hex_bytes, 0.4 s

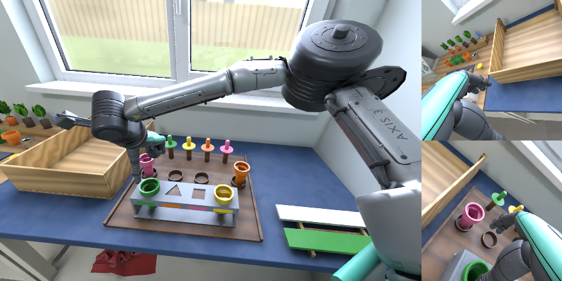R -165 302 342, -1 100 1, 7 0 100, 90, tips 15 -6 125, 24 99 126, 6 99 125, -10 41 63, -21 39 57. L -474 192 173, 0 100 0, 43 0 -91, 96, tips 15 12 123, 21 -106 124, 4 -106 125, -13 -107 122, -28 -104 102. Base. Head -25 24. Camera 452, 3 52 85, 100 -6 0

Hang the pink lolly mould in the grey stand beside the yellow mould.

9B0B708988087F08020DF8008008008008008008008008008008008008007FE811800800800800800800000800800800800800800800800800800800800800800800800800800800800
